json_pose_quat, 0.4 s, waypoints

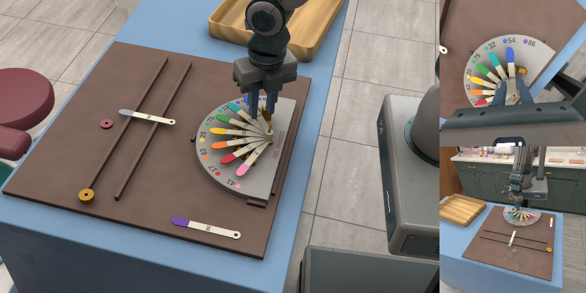R 420 -19 963, 0 -1 -100, -87 -49 1, 26. Camera 401 770 1657, 9 -69 -71, -99 -14 2
{"arm": {"position": [0.420, -0.019, 0.963], "rotation": [0.004, 0.864, -0.504, 0.000], "gripper": 0.026}}

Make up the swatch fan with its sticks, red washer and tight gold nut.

{"arm": {"position": [0.450, 0.112, 0.978], "rotation": [0.004, 0.958, -0.286, -0.003]}}
